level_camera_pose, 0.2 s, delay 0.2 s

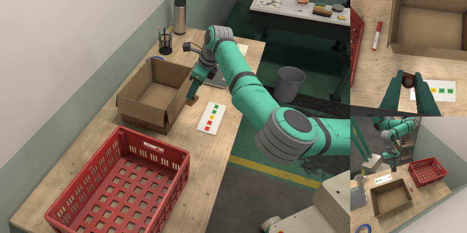R 61 718 808, -27 95 14, 44 -1 90, 25. Camera 953, 0 72 69, 100 0 0
R515680452473595514544499590025

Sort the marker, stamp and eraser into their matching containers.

R496678468472595514544500590000
